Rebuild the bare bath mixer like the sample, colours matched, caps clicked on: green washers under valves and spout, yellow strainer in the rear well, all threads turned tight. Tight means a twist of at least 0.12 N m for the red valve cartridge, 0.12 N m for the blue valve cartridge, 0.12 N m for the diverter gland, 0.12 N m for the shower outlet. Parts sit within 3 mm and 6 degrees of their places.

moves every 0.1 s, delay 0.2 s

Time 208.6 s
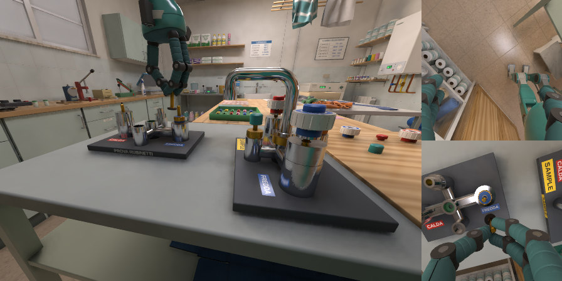C520 R476503333504600498591496458000t500492645i512508647m488503644e549440333 L395474207500600499579501562126t500575645i512426647m488426647e400440137 E462520

R471506495
R485504498
hold
hold
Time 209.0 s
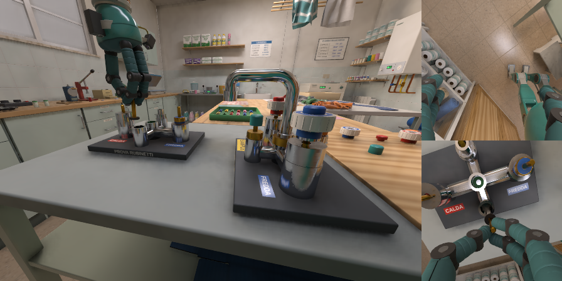C520 R458507330503600498590496458000t500492645i512508647m488503644e531444331 L395475207500600499579501562126t500575645i512426647m488426647e400440137 E462520

hold
hold
R502503505501500495500
R503507510502500491500
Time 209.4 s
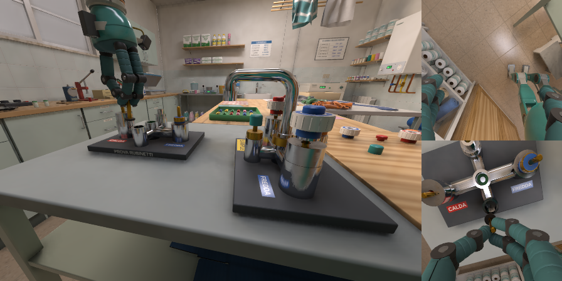C520 R457507330503600498591497458000t500492645i512508647m488503644e530444330 L395475207500600499579501562126t500575645i512426647m488426647e400440137 E462520

R502509509501500494500
R502509506
R502507503
R501505501
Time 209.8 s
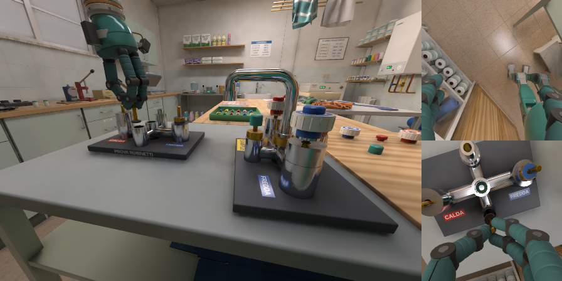C520 R458510333511599500590490458000t500492645i512508647m488503644e526445330 L395475207500600499579501562126t500575645i512426647m488426647e400440137 E462520

R500507500
R500508499
R500507500
R500504500
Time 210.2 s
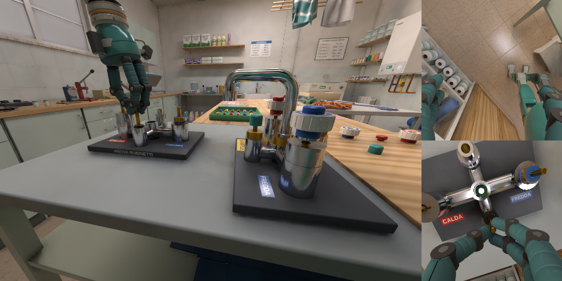C520 R458513334511599500590490457000t500492645i512508647m488503644e526446330 L395475207500600499579501562126t500575645i512426647m488426647e400440137 E462520

hold
hold
hold
R500500500t500503499i500495498m500499500
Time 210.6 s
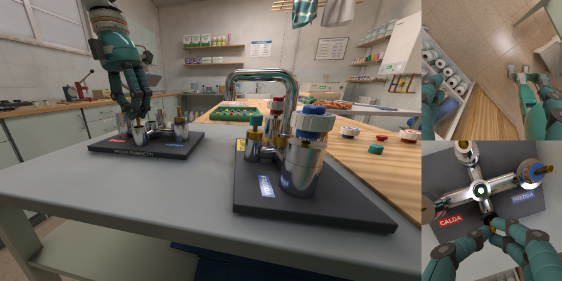C520 R458515334511599500590490457000t500492645i512508647m488503644e526447330 L395475207500600499579501562126t500575645i512426647m488426647e400440137 E462520

Rt500499500i500499500m500499500
Rt500498500i500501500m500502500
Rt500497500i500503500m500503500
Rt500497499i500504499m500505500
Rt500492500i500508499m500510501
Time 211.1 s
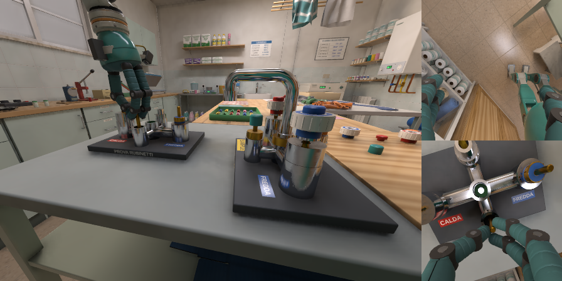C520 R458515334511599500590490458000t500490645i512509647m488503644e526447330 L395475207500600499579501562126t500575645i512426647m488426647e400440137 E462520

Rt500489501i500512500m500515502
Rm500514502
Rt500494500i500506500
hold
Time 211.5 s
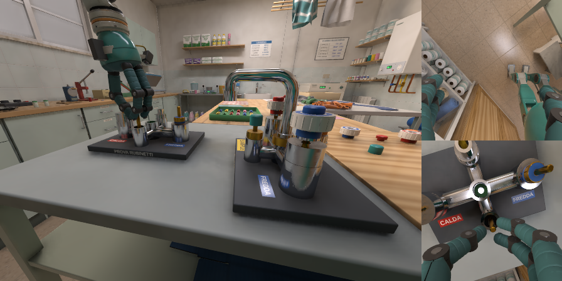C520 R458515334511599500590490457015t500482645i512517647m488512645e526447330 L395475207500600499579501562126t500575645i512426647m488426647e400440137 E462520

Rm500502500
hold
R500495500500500502500m500501500
R501485500499500506500
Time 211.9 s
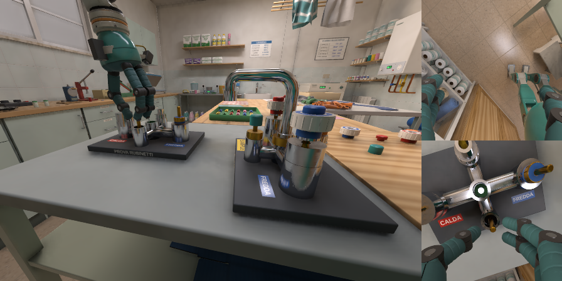C520 R458515334511599500590490457028t500477645i512522647m488522647e526447330 L395475207500600499579501562126t500575645i512426647m488426647e400440137 E462520

R506474501499500507500
R515466502499501504500
R530468504499503501500
R547479507500504500500
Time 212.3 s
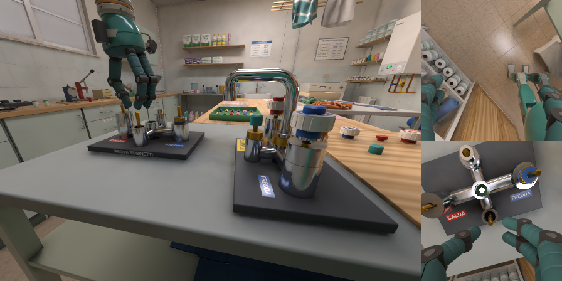C520 R460507334504600499590496457029t500476645i512523647m488522647e531445331 L395475207500600499579501562126t500575645i512426647m488426647e400440137 E462520

R558489509500504500500
R562494509500505500500e560494498 Le500501500
R562497509500505499500
R561497509499504499500
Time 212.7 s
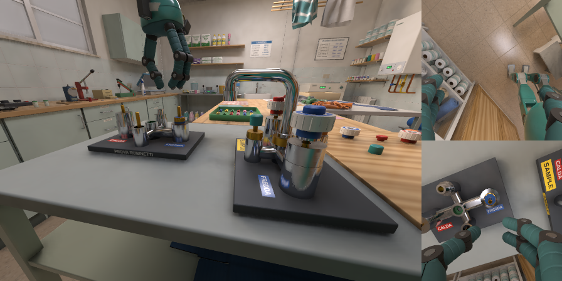C520 R481498337502600499588497452029t500476645i512523647m488522647e551440333 L395475207500600499579501562126t500575645i512426647m488426647e400440137 E462520

R561496509499504499500
R562496509500505499500
R562497509500505500500
R562497509500504500500
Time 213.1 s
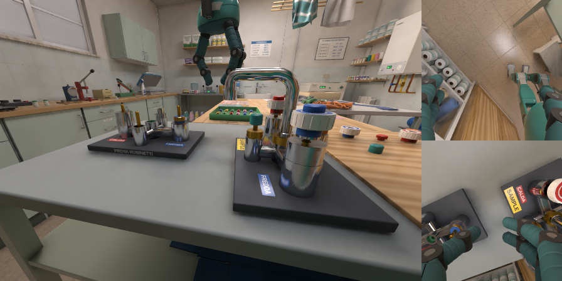C520 R508496341503600498584497446029t500476645i512523647m488522647e577440328 L395474207500600499579501562126t500575645i512426647m488426647e400440137 E462520

R561499509500504499500
R561503509500505499500
R561507509500505499500
R561511509500505499500
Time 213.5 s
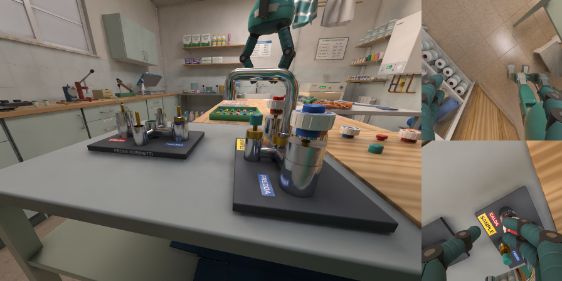C520 R535496345502600498580497440029t500476645i512523647m488522647e600442317 L395474207500600499579501562126t500575645i512426647m488426647e400440137 E462520

R561513509500504499500e530509467
R560514508500504500500e526510468
R560514508500505500500e522508469
R560514509500505499500e518505472
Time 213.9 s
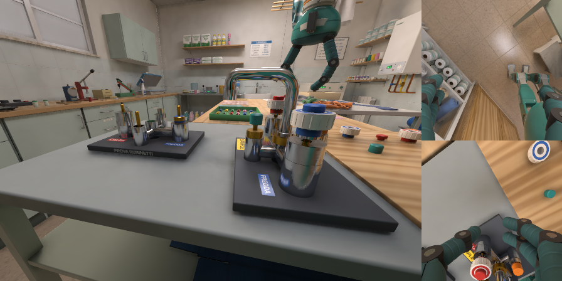C520 R562500348502600498576497435029t500476645i512523647m488522647e615445302 L395474207500600499579501562126t500575645i512426647m488426647e400439137 E462520

R560514509500504499500e514504476
R560514509501504499500e511503478
R560515508500505499500e508503482
R560514508500505500500e506503487
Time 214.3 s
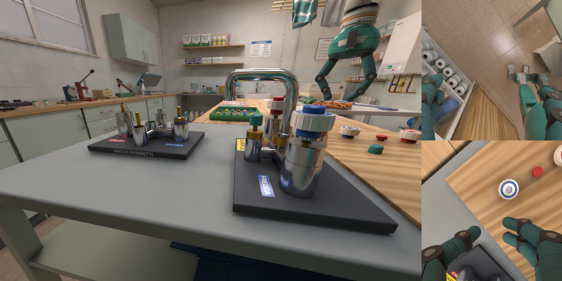C520 R588507352502600497571497430029t500476645i512523647m488522647e624449290 L395474207500600499579501562126t500575645i512426647m488426647e400440137 E462520

R560513509501505500500e504503492
R560514509501504499500e502502497
R560514508500504499500e499501503
R559514509500505499500e497502508
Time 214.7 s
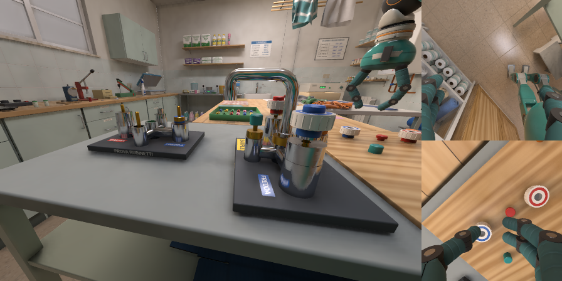C520 R615513356502600497566497425029t500476645i512523647m488522647e626450284 L395474207500600499579501562126t500575645i512426647m488426647e400439137 E462520

R558514509500505499500e495505514
R555514508500504500500e492504519
R548512507501504500500e491505522
R539509506501503499500e490506524
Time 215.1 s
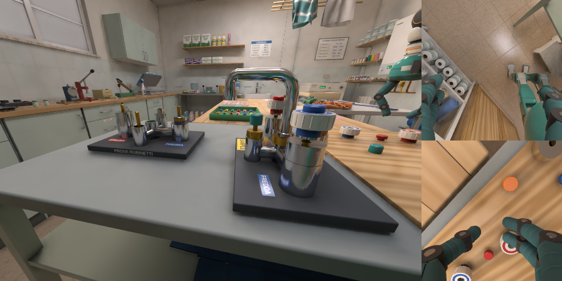C520 R641519359501600496560496420029t500476645i512523647m488522647e625451288 L395474207500600499579501562126t500575645i512426647m488426647e400440137 E462520

R525505505501502499500
R511502502
hold
hold
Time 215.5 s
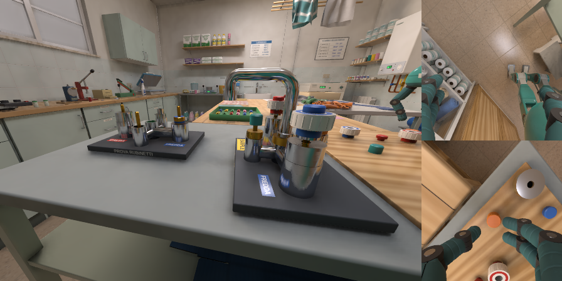C520 R655523361501600497557497418029t500476645i512523647m488522647e621453297 L395474207500600499579501562126t500575645i512426647m488426647e400440137 E462520

hold
R500506500
R500512499
R499516499
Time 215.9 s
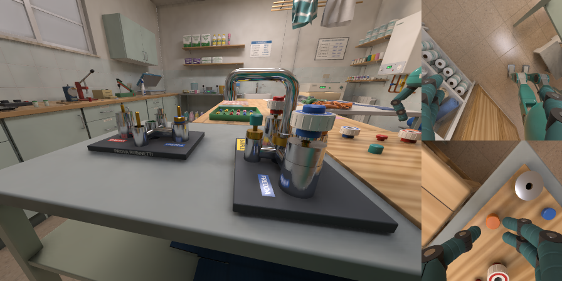C520 R656523361502600498557497418029t500476645i512523647m488522647e621453297 L395474207500600499579501562126t500575645i512426647m488426647e400440137 E462520

R500517500
R500513500
R500509500
hold
